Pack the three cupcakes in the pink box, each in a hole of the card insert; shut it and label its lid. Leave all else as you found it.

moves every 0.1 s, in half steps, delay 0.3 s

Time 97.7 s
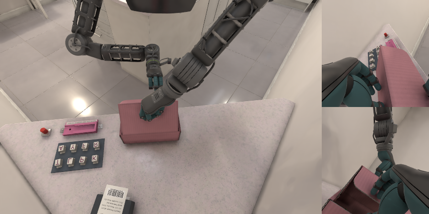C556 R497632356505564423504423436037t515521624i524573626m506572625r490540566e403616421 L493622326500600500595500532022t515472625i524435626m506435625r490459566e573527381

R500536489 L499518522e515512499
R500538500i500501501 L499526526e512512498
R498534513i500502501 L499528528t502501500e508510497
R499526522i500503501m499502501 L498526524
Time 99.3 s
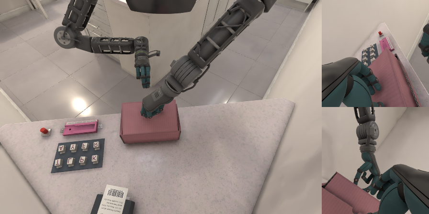C556 R482629370505564423505423436036t515521624i524572626m506572626r490540566e389611429 L493631334500600499595500532022t515472624i524435625m506435625r490459566e576531381

R501500502 L500518506e505518496
L500514506
L500512506
hold
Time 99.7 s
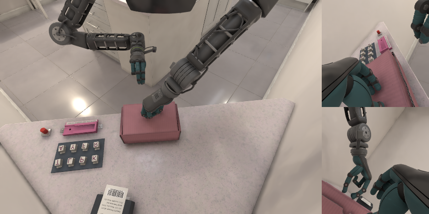C556 R479626371505564423504423436036t515521624i524572626m506572626r490540566e384608431 L493635336500600499595500532022t515472624i524435626m506435625r490459566e577533380

Lt502501500
hold
hold
hold
Lt501501501
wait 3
R508512499 L502496506501500502500
R519524493497498499500 L507480508500502506500t501501500e534504507
R535538484494498500500 L530462508493504524500e596532519
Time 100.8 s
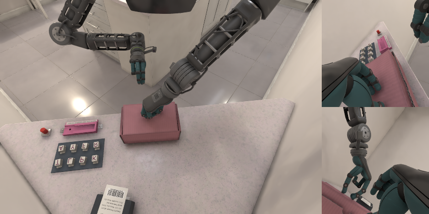C556 R479626371505564423504423436036t515521624i524572626m506572626r490540566e384608431 L492635335501600499595500532022t515472625i524435626m506435625r490459566e578534380

R545548476491500499500 L555458511490504537500t499499500
R545548478491500499500 L566470513487504543500t499499500
R535542484494498500500 L561488517489504542500
R524536485494498500500e531516487 L554496515491506541500
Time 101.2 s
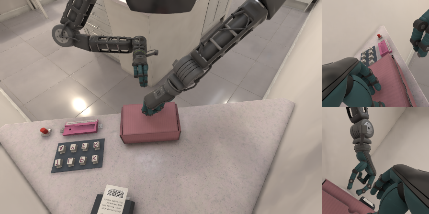C556 R482631369505562422505422438036t515521624i524572626m506572626r490540566e388611430 L494631337493600498595507530023t516473625i524435626m506435625r490459566e587536381

R521526486e525510487 L555502512490506537500
R518516490497500499500 L559506511489504536500
R513512493498500501500 L558508514491504535500
R506510498498500501500 L550518514492504537500
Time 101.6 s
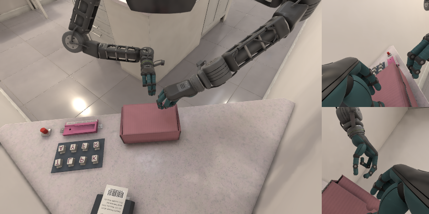C556 R490640365506558419504418442036t515521624i524572626m506572626r490540566e397617427 L506626340464593491589537525022t515472625i524435626m506435625r490459566e615561395

R502504499 L540530511490504539500
R500502500 L533538510489504540500
L522538507490504537500
L511538507492502530500
